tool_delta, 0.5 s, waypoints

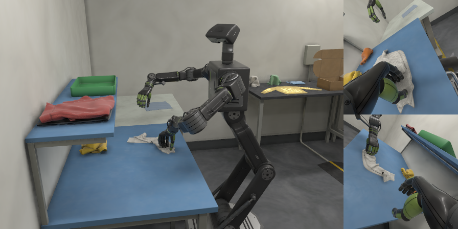R -191 602 2018, -10 97 -23, -34 -25 -91, 51, tips 15 14 124, 21 80 125, 4 80 125, -13 81 121, -28 82 110. L -27 736 1616, -2 100 4, 51 5 -86, 29, tips 15 -25 124, 21 -69 126, 4 -69 125, -13 -70 122, -28 -71 109. Base. Camera 1574, 0 31 95, 100 1 0

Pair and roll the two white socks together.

R500500500500500500499t500500500i500500500m500500500r500500500l500500500 L500501505500500500501t500501501i500500500m500500500r500500500l500500500 B500500500
